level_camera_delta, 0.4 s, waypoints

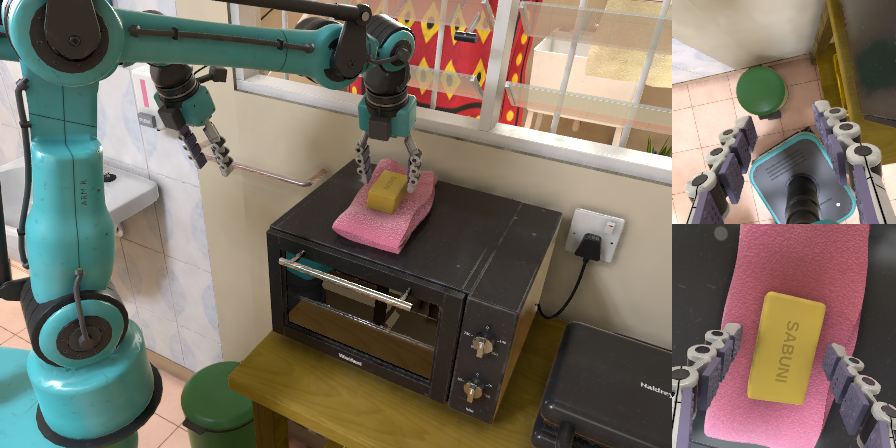R 99 455 872, 10 97 23, 93 0 -38, 71. L -223 455 925, 17 94 30, 87 0 -49, 51. Camera 784, 1 54 84, 100 -1 0

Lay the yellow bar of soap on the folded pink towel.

R467425441 L500500500
